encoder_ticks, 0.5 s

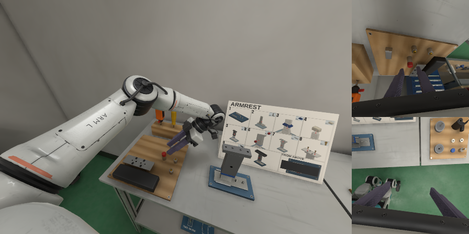R joints -8 115 31 111 -58 100 -148, 343 -375 271, 0 0 -100, 0 -100 0, 128. L joints 101 9 -129 61 -72 108 -16, 478 263 79, -38 60 -71, -84 -54 -1, 40. Torso joints 317. Base. Head 30 32. Camera 148 44 498, 74 42 -53, 49 -87 0
1961,3358,2396,3311,1383,3182,368,128,3202,2154,580,2744,1226,3278,1871,40,317,0,0,2048,2385,2411

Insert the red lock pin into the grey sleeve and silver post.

1962,3358,2396,3311,1383,3182,368,128,3189,2196,566,2802,1207,3240,1888,40,317,0,0,2048,2383,2412
